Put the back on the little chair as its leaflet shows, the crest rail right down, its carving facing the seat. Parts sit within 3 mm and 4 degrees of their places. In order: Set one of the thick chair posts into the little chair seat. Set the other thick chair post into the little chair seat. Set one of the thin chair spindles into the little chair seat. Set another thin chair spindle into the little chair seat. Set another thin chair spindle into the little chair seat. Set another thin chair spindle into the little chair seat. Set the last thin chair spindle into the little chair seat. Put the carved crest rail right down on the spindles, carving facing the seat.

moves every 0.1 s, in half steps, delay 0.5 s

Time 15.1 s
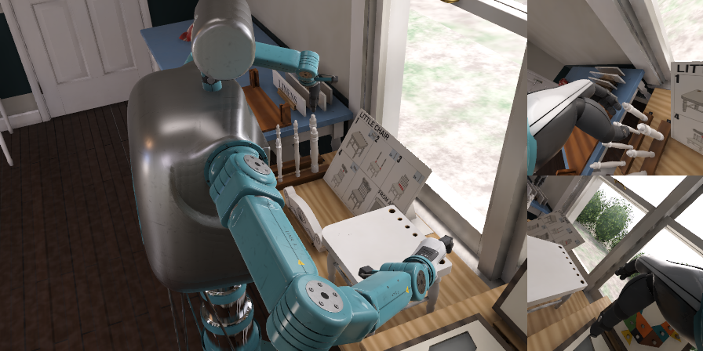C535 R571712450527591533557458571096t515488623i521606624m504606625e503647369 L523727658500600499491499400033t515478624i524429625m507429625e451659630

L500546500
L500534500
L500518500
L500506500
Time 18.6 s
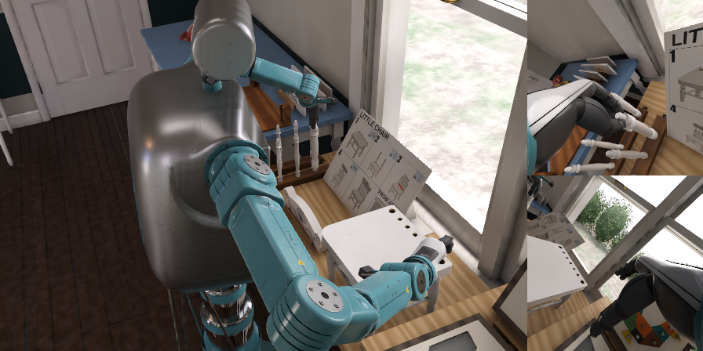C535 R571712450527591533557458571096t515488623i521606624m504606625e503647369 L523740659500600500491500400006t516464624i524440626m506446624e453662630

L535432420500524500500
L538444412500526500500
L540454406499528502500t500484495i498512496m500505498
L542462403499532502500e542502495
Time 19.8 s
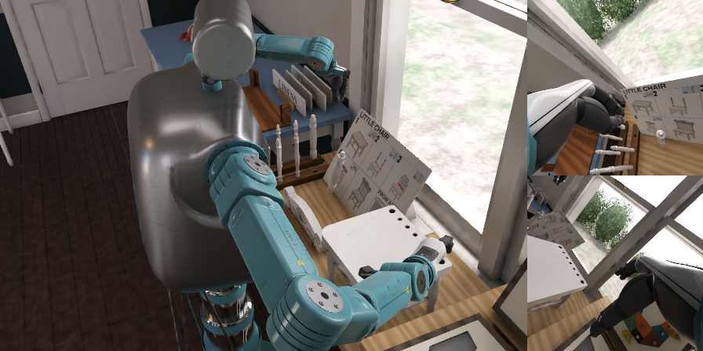C535 R571712450527591533557458571096t515488623i521606624m504606625e503647369 L542698615500600501447501415000t516455622i523447624m506449623e465656629

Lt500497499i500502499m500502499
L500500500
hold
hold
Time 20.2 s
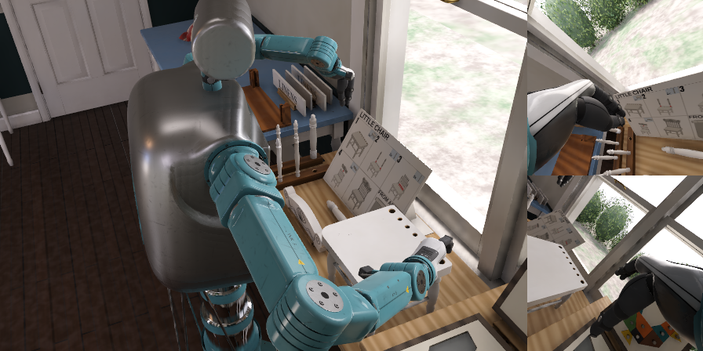C535 R571712450527591533557458571096t515488623i521606624m504606625e503647369 L543697612500600500444500417000t516458624i524448626m506449625e466656628

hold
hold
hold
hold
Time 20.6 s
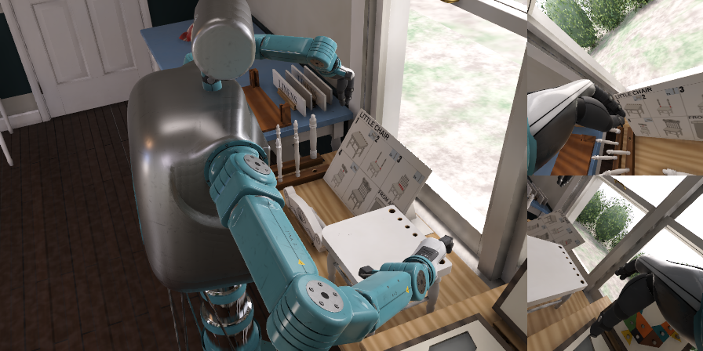C535 R571712450527591533557458571096t515488623i521606624m504606625e503647369 L543697612500600500444500417000t516458624i524449625m507450625e466656629

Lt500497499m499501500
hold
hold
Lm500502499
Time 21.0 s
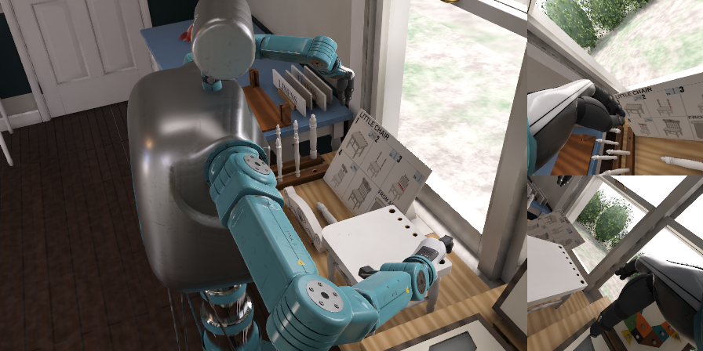C535 R571712450527591533557458571096t515488623i521606624m504606625e503647369 L543697612500600500444500417000t516458624i524448625m507450625e466656629

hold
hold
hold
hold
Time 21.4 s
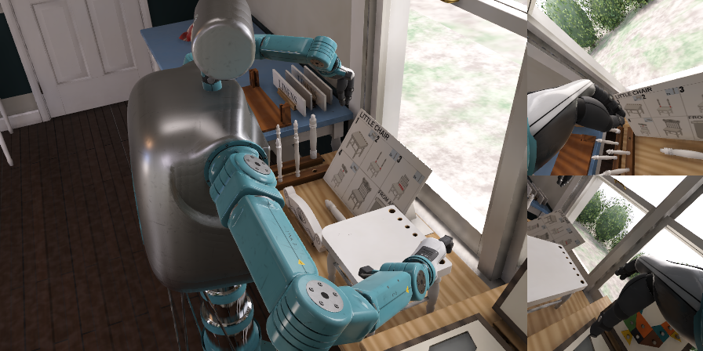C535 R571712450527591533557458571096t515488623i521606624m504606625e503647369 L543697612500600500444500417000t516458624i524448625m506450625e466656629

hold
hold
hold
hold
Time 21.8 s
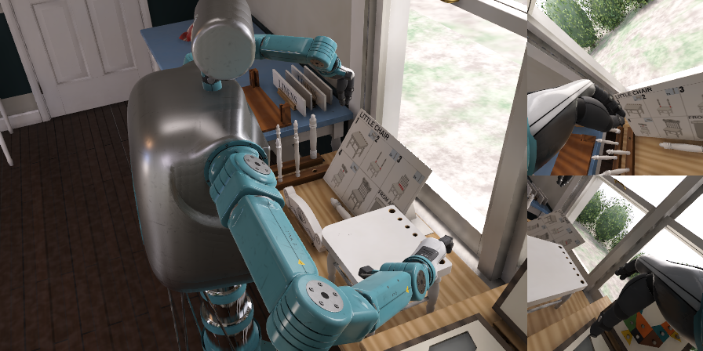C535 R571712450527591533557458571096t515488623i521606624m504606625e503647369 L543697612500600500444500417000t516458624i524448625m506450625e466656629

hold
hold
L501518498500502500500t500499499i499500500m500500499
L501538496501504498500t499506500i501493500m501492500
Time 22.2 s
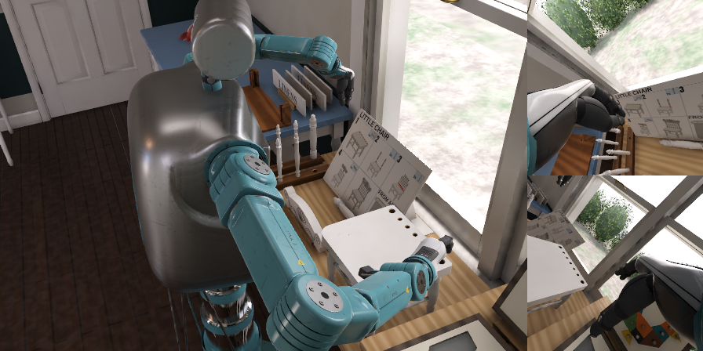C535 R571712450527591533557458571096t515488623i521606624m504606625e503647369 L543697612500600500444500417000t516458624i524448625m506450625e466656629

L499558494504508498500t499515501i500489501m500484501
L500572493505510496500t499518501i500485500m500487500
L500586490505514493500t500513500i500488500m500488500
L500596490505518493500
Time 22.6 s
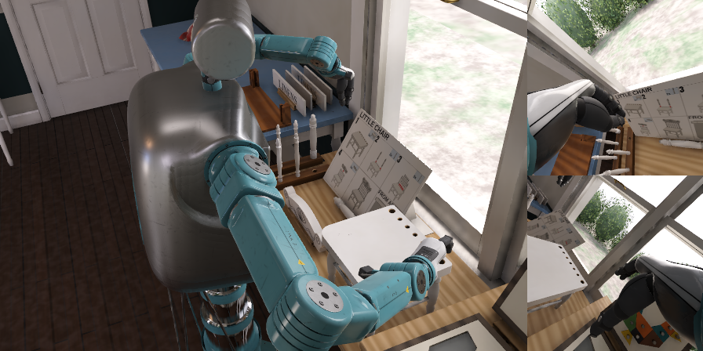C535 R571712450527591533557458571096t515488623i521606624m504606625e503647369 L543698612500600500444500417000t516458624i524448625m506450625e466657628

L500602490506522492500i500497500
L501604488506522492500e487530494
L499604487506524492500e492532490
L498602489508524491500e495536487
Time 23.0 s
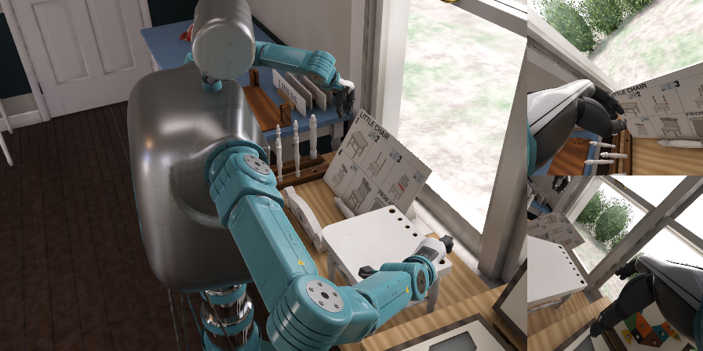C535 R571712450527591533557458571096t515488623i521606624m504606625e503647369 L543711610502600503439503421021t515472625i524436625m506436625e464662628

L498604489508522491500e497542483
L500602490506522492500e501544481
L501604491506520492500e504548476
L502602494505518493500
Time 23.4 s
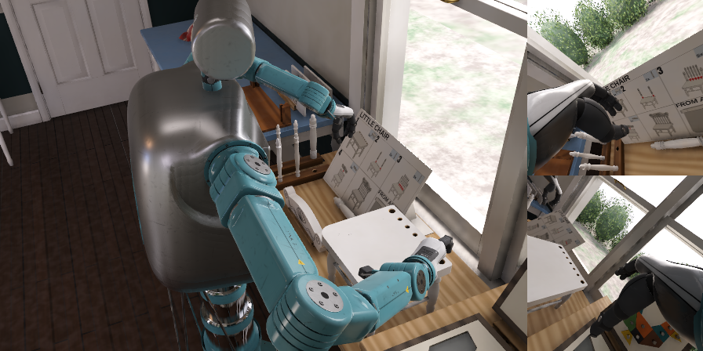C535 R571712450527591533557458571096t515488623i521606624m504606625e503647369 L543730608507600505429509430030t515476624i524431625m507431625e461667627

L501600496503514495500
L501596498503510495500
L503584499
L503570499
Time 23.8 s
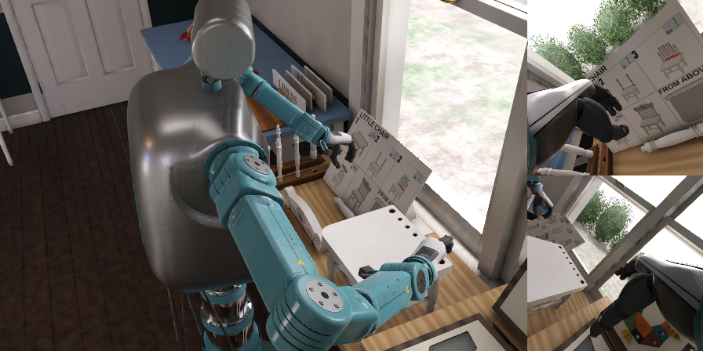C535 R571712450527591533557458571096t515488623i521606624m504606625e503647369 L544755606515598509418517446030t515476624i524431625m507431625e462679622

L502552501e515526471
L500536500
L502518501
hold
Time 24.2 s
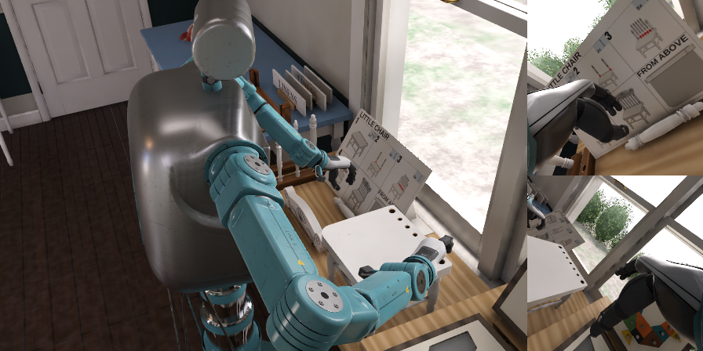C535 R571712450527591533557458571096t515488623i521606624m504606625e503647369 L544777605519598510414522455030t515476624i524431625m507431625e464690614

hold
hold
hold
L502510501500504500500
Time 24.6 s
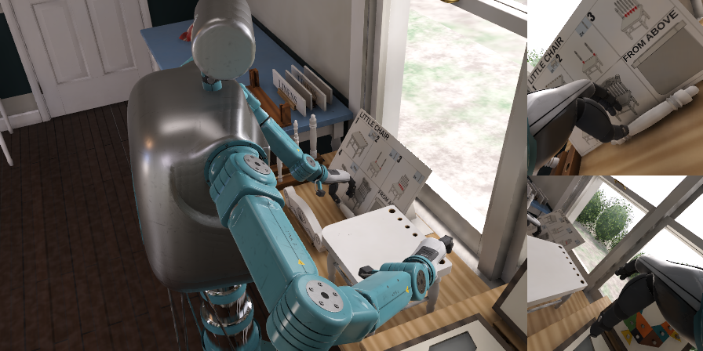C535 R571712450527591533557458571096t515488623i521606624m504606625e503647369 L544787605519598510414522454030t515476624i524431625m507431625e466694609

L502522501499510502500
L500528500499512502500
L498528499500510500500
L498526499500506500500
L497526498
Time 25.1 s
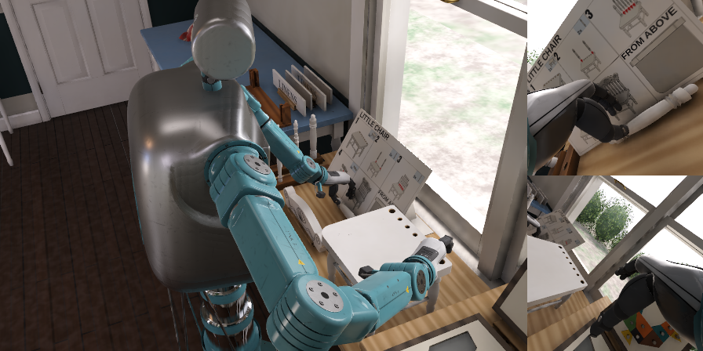C535 R571712450527591533557458571096t515488623i521606624m504606625e503647369 L544788605519598510413522455030t515476624i524431625m507431625e466695609

L495524497
L492522497
hold
hold
